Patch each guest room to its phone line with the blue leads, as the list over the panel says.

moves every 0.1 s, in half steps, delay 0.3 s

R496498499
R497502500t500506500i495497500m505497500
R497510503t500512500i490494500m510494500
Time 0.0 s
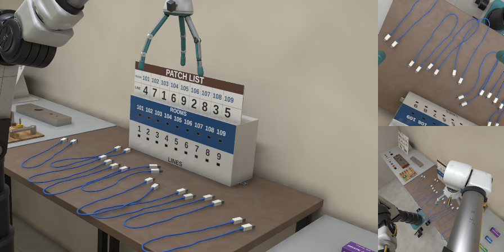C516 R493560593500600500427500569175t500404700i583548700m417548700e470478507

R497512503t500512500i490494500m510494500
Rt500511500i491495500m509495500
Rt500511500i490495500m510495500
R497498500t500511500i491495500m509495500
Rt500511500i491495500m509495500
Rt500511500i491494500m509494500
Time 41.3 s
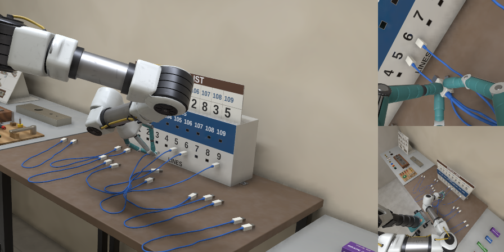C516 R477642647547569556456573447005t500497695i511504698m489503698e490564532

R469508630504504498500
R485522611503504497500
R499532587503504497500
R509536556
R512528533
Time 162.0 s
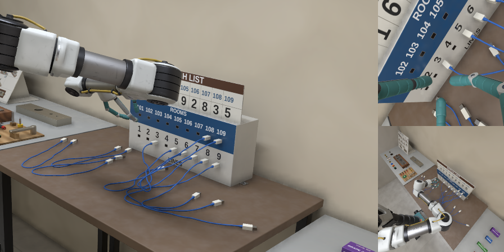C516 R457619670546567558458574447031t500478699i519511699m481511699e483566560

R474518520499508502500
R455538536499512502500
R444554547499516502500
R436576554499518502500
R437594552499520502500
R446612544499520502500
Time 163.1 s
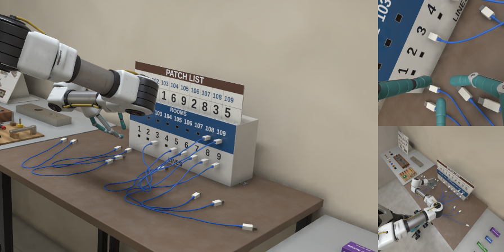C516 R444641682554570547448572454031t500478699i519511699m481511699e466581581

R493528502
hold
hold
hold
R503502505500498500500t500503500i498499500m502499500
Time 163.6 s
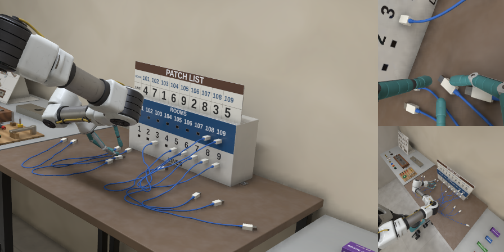C516 R442657684558571541443571459031t500478699i519511699m481511699e457589585

R508506509t500502500
R511508509500496500500t500508498i490495497m509494497
R508506506t500501500i498499500m502499500
Rt500506498i493496498m506496498
Rt500498501i504502502m497502502
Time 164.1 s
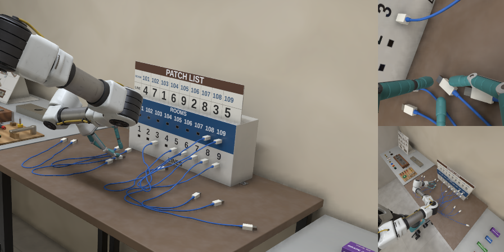C516 R443658684558571541442571459026t500481699i517510699m483510699e457590585

Rt500498501
hold
hold
R498506499
R498512499
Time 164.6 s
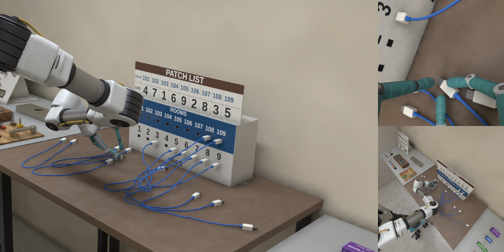C516 R443659685557571542443571458022t500483699i515509699m485509699e458589585

R498516499
R497514500
R497510500
R497506500
hold
R497500500
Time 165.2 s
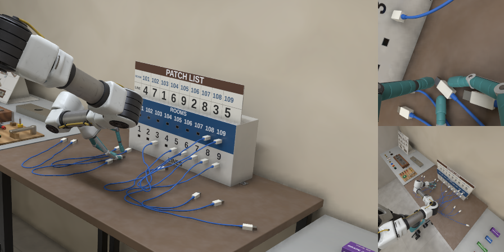C516 R444661685557571542443571458023t500482699i516509700m484509699e457590585

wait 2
Ri500501500
Rt500503500i497499500m502499500
Rt500505500i495498500m504498500
R497500500t500505500
R497500500t500505500i496498500m504498500
Rt500502499i496498499m504498499
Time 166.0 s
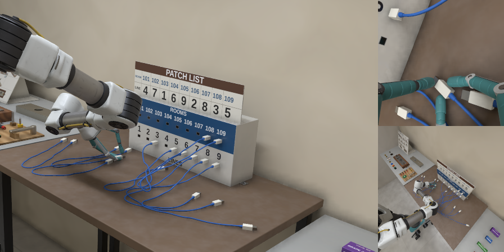C516 R444662685557571542443571458020t500484699i514508699m485508699e457591585

Rt500506497i489494496m511495496
Rt500512495i481490492m519491492
Rt500514494i477489489m523489489
hold
Rt500508497i477491490
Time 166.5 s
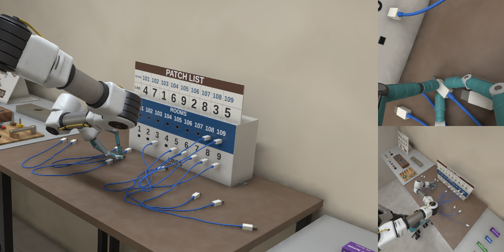C516 R444662685557571542443571458009t500492697i512504699m488505699e457591585

Rm523491490
R498490499
R498480499i476492489e507486503
R498458499
R498434499501498498500
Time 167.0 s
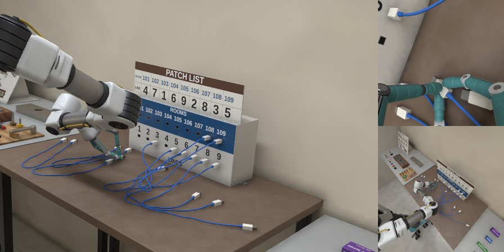C516 R444662685557571542443571458006t500496696i511503699m489504698e457591585

R500408500501496498500
R503386497501494498500
R513374493503492497500m524492490
R528372484503492497500
R553382473503490497500
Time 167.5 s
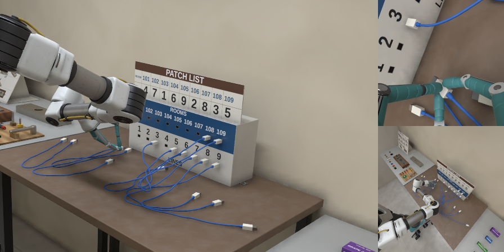C516 R444651685557570543444571458006t500496696i511503699m489504698e460587585

R575398465503490497500t500507498i475493490
R594418458503490497500
R604438451503492497500
R602476451503492497500m525493490
R588530458503492497500
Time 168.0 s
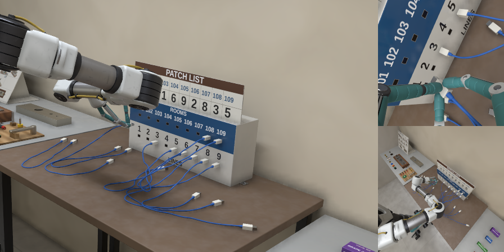C516 R453628681555569548448573455006t500496696i511503699m489504698e471575579

R570582471501492496500e524522426
R554612487501492496500i474494489e509534448
R544610503501492496500
R538594513503492497500t500506498m525493490
R533570519503492497500i475494490m525494490
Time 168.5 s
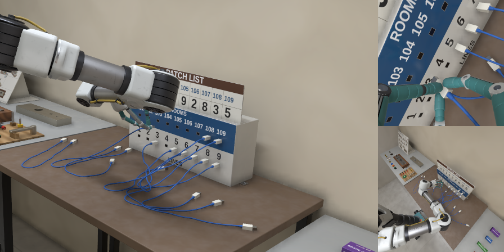C516 R472630673553567552452575454006t500496696i511503699m489504698e482571560

R525546520
R516526515501496498500
Ri475494489
Rt500505498
Ri474494489
